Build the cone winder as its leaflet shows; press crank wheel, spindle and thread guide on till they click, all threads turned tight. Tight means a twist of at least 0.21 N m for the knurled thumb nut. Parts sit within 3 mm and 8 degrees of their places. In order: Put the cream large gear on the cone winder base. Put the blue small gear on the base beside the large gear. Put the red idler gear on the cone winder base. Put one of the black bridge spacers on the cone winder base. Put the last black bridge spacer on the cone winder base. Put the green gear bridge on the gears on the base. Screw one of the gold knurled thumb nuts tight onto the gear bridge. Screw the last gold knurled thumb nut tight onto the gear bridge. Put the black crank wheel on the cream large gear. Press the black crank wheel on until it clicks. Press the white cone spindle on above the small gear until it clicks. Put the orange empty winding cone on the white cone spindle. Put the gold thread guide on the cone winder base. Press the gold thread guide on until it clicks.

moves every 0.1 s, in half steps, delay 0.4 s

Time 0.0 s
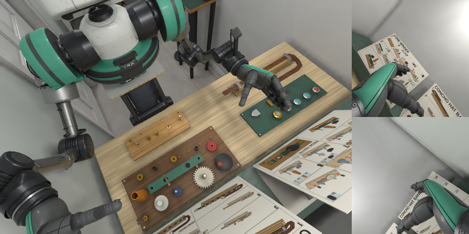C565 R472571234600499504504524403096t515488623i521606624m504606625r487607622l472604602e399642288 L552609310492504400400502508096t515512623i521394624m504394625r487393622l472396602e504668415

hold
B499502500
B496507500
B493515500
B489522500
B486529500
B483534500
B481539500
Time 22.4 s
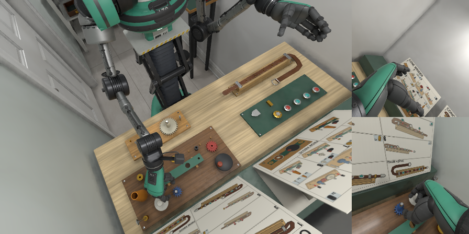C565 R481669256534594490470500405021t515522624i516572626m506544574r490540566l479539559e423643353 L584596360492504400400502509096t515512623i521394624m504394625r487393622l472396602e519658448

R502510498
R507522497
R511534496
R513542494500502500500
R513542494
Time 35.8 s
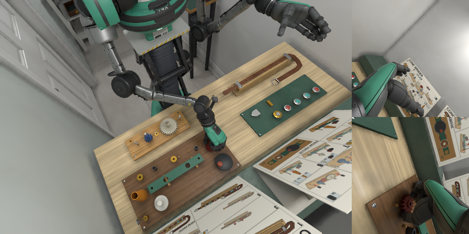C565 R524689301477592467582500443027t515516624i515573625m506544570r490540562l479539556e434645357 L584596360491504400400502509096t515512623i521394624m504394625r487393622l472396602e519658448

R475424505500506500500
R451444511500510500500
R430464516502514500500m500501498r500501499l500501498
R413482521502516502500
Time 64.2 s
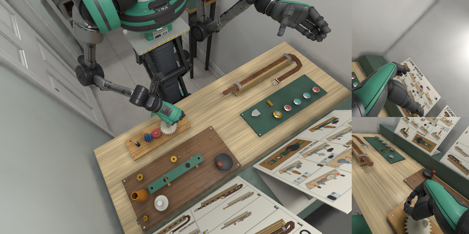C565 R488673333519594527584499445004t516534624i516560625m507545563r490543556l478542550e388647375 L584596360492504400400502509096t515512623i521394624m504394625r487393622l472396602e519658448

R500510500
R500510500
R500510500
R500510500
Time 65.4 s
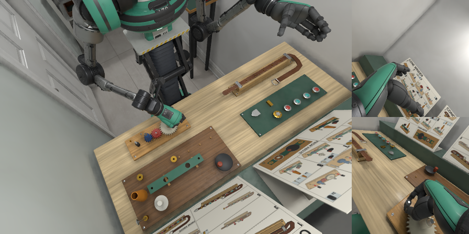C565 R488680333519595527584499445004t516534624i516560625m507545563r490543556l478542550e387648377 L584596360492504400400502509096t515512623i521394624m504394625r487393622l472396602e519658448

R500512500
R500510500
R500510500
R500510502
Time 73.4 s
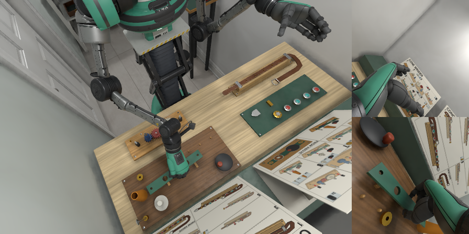C565 R484681273467591476559500419018t516523624i516568625m506544565r491540558l479540553e414641350 L584596360491504400400502509096t515512623i521394624m504394625r487393622l472396602e519658448

R490468521500462500500
R488482520502462500500
R488490520502462500500
R488496520502462500500
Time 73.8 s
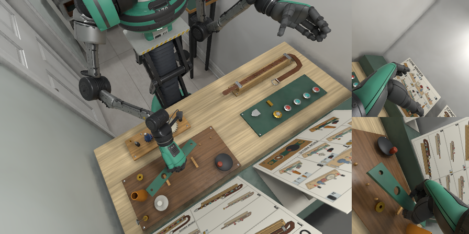C565 R482669277473591468577500436018t516523624i516568625m506544563r490541557l478541551e403638349 L584596360491504400400502509096t515512623i521394624m504394625r487393622l472396602e519658448

R489498518502464500500
R489498518502464500500
R488500520500464500500
R489498518500462500500
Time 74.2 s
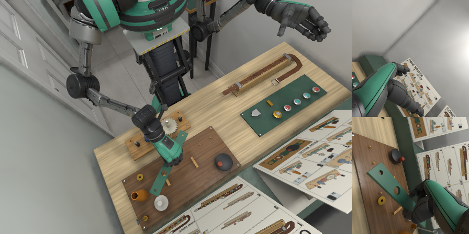C565 R480665281483591462592501460019t516523624i516568625m506545563r490543556l478542551e393633349 L584596360491504400400502509096t515512623i521394624m504394625r487393622l472396602e519658448

R489498518502462502500
R489498518501464506500
R490500519501466508500
R490498519500464510500
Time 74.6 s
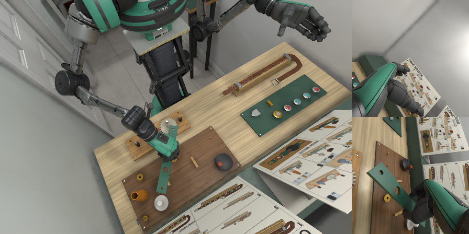C565 R478665285493591458599501487019t516523624i516568625m506545563r490543556l478542551e386628349 L584596360491504400400502509096t515512623i521394624m504394625r487393622l472396602e519658448

R491498517498464510500
R490500519498466512500
R490500519498466512500
R490498519496466511500
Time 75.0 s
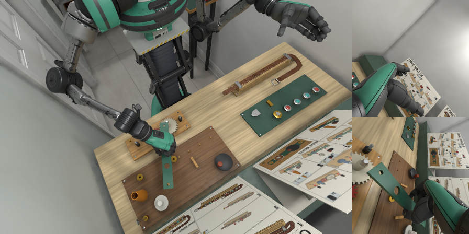C565 R476665289501590457599505514019t516523624i516568625m506545563r490543556l478542551e382624348 L584596360491504400400502509096t515512623i521394624m504394625r487393622l472396602e519658448

R490498519494466511500
R492498519494464511500
R492498519494464511500
R490498519494466511500
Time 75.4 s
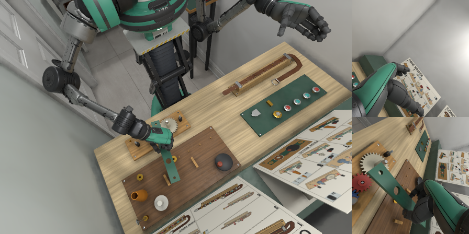C565 R475665293505590456591514539019t516523624i516568626m506545563r490543556l478542551e381622347 L584596360492504400400502509096t515512623i521394624m504394625r487393622l472396602e519658448

R490500519492466511500
R490500519490466508500
R490498519490466508500
R490498519493464507500
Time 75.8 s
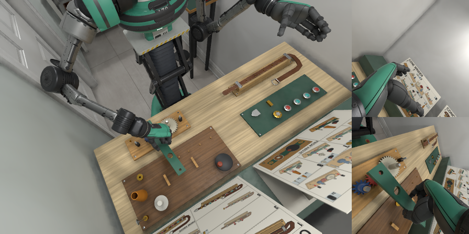C565 R473665297510588453577523560018t516523624i516568626m506545563r490543556l478542551e381620346 L584596360492504400400502509096t515512623i521394624m504394625r487393622l472396602e519658448

R490498519495464507500
R489500518495464505500
R489498518498464502500
R489498518500464502500
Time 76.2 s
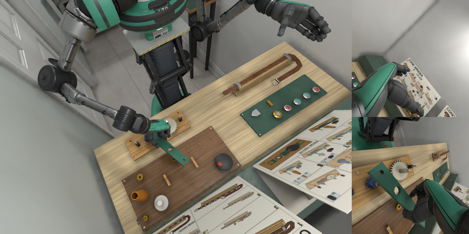C565 R471665301516585450557533575018t516523624i516568626m506545563r490543556l478542551e380618346 L584596360491504400400502509096t515512623i521394624m504394625r487393622l472396602e519658448

R489498518500464500500
R489500518500464500500
R489500518500462500500
R491498517502462500500
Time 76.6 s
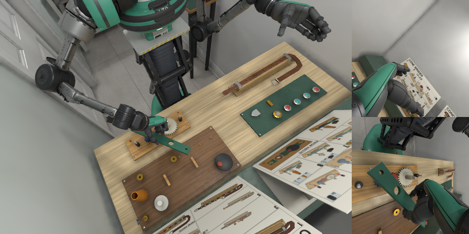C565 R469665305527584453534538586018t516523624i516568626m506545563r490543556l478542551e379617345 L584596360491504400400502509096t515512623i521394624m504394625r487393622l472396602e519658448

R489498516502464500500
R489498516500464500500
R489498516500462500500
R491498517500462500500
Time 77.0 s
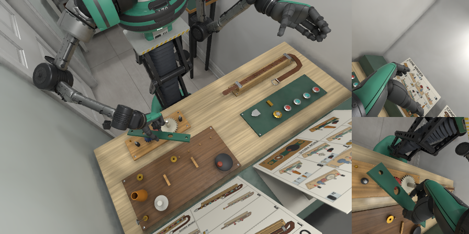C565 R467665309539584461509538592018t516523624i516568626m506545563r490543556l478542551e378616346 L584596360491504400400502509096t515512623i521394624m504394625r487393622l472396602e519658448

R491498517502464500500
R491500515504466503500
R494500513506470503500
R496502509511476506500
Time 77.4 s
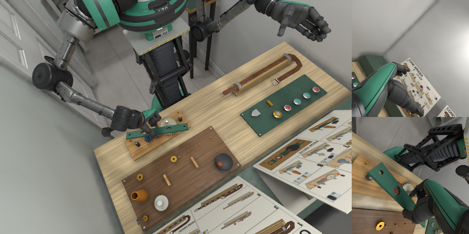C565 R465665313548584474484538591018t516523624i516568626m506545563r490543556l478542551e378616345 L584596360491504400400502509096t515512623i521394624m504394625r487393622l472396602e519658448

R497504506519482510500
R500506500526488515500t503523493e545510478
R500506498529494518500
R502506498527496517500e545498476
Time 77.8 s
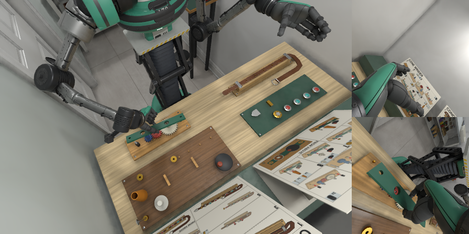C565 R464665317552584488461536585018t516523624i516568626m506545563r490543556l478542551e380616344 L584596360492504400400502509096t515512623i521394624m504394625r487393622l472396602e519658448

R502506500524498515500e537490478
R500502498517498509500
R500500498509498506500e518494489
R500500500504500503500
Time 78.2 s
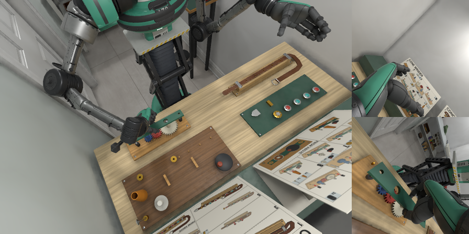C565 R463667318544589508450517585018t517523624i516568626m506545563r490543556l478542551e389619340 L584596360492504400400502509096t515512623i521394624m504394625r487393622l472396602e519658448

hold
hold
hold
R500500502500498500500t500522494
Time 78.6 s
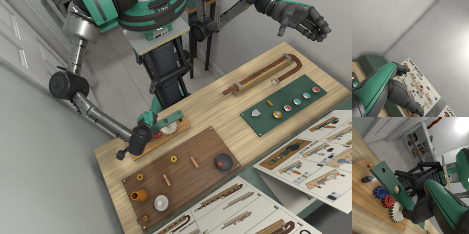C565 R463668318537590521447502585018t518523624i516568626m506545563r490543556l478542551e395617336 L584596360492504400400502509096t515512623i521394624m504394625r487393622l472396602e519658448

R501502504500494500500
R503506507502492500500e505494495
R503508507502494498500e505492495
R502508502e501494496
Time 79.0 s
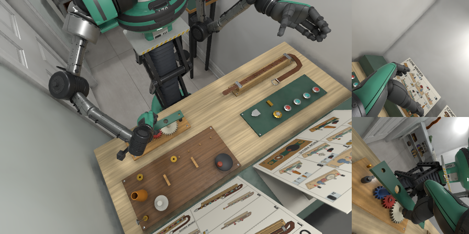C565 R463668318537591521447501585018t518523624i516568626m506545563r490543556l478542551e396617336 L584596360492504400400502509096t515512623i521394624m504394625r487393622l472396602e519658448

R500508500e500496498
R500510500e502500498
R500510500
R500510502
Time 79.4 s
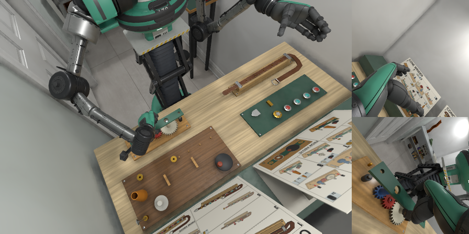C565 R464669319536590524444500583018t517523624i516568626m506545563r490543556l478542551e396616336 L584596360492504400400502509096t515512623i521394624m504394625r487393622l472396602e519658448

R500510502
R500510500
R500510500
R500510500
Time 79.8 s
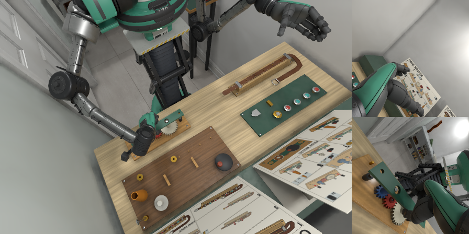C565 R464672319536590524444501583018t517523624i516568626m506545563r490543556l478542551e397616335 L584596360492504400400502509096t515512623i521394624m504394625r487393622l472396602e519658448

R500510500
R500510500498500500500
R500510502
R500510502
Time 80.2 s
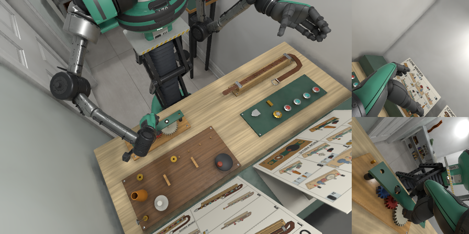C565 R464674319536590524444500583018t517523624i516568626m506545563r490543556l478542551e397617336 L584596360492504400400502509096t515512623i521394624m504394625r487393622l472396602e519658448

R500510500
R500510500
R500510500
R500510500
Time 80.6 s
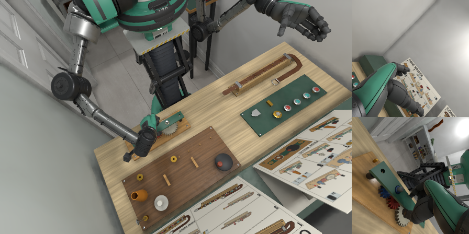C565 R464677319536590524444501583018t517523624i516568626m506545563r490543556l478542551e397618336 L584596360492504400400502509096t515512623i521394624m504394625r487393622l472396602e519658448

R500510500
R500508500
R500508500
R500510502
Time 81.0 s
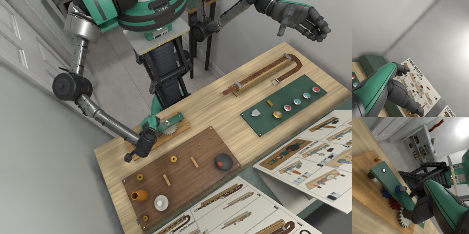C565 R464679319536590524444501583018t517523624i516568626m506545563r490543556l478542551e398619336 L584596360492504400400502509096t515512623i521394624m504394625r487393622l472396602e519658448

R500510502t500522493
R500510500
R500508500
hold
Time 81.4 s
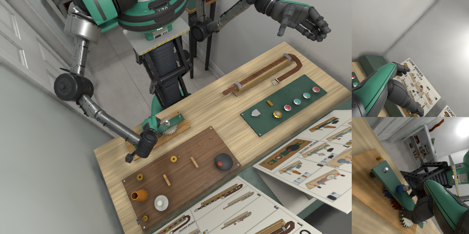C565 R464682319536590524444501583018t517523624i516568626m506545563r490543556l478542551e399619336 L584596360492504400400502509096t515512623i521394624m504394625r487393622l472396602e519658448

R500498500
hold
hold
hold
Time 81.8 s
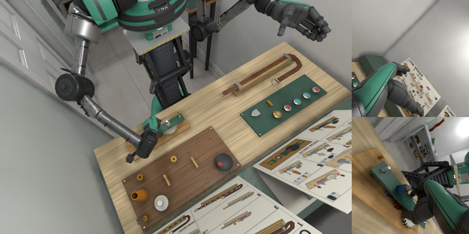C565 R464683319537590524444501583018t516523624i515568626m506545563r490543556l478542551e399620337 L584596361492504400400502509096t515512623i521394624m504394625r487393622l472396602e519658448

hold
hold
Rt500514497i502486496
Rt500502500i500497500
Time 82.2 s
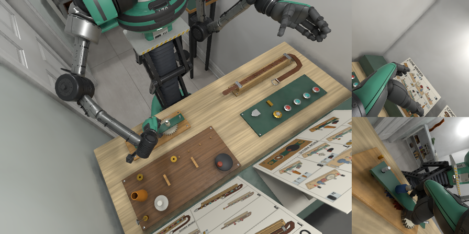C565 R464683319536590524444501583018t516523624i515568626m506545563r490543556l478542551e399620337 L584596360491504400400502509096t515512623i521394624m504394625r487393622l472396602e519658448

Rt500499500i500501500
Rt500499500i500501500
Rt500498500i500502500
Rt500498500i500502500
Rt499493500i500508500m500499503r500499502l500499502
Rt499495500i500506499m500499507r500499504l500499503
Rt500498500m500499508r500497505l501497504
Ri500501500m500500506r500499506l501499505
R500498500t500501500m500500504
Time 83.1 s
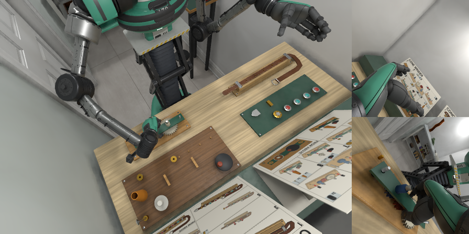C565 R464683319536590524444501583024t516520624i515572626m506545563r490542556l478542551e399620337 L584596360492504400400502509096t515512623i521394624m504394625r487393622l472396602e519658448

R500490500m500500503r500501503l500500503
R500478500r500500502
R500470500r500500502l500500502
R500470500
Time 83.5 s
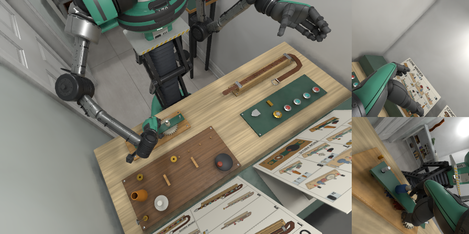C565 R464683319536590524444501583029t516516624i515578625m506543572r490540563l479539556e399620337 L584596360492504400400502509096t515512623i521394624m504394625r487393622l472396602e519658448

R500474500
R500480500
hold
hold
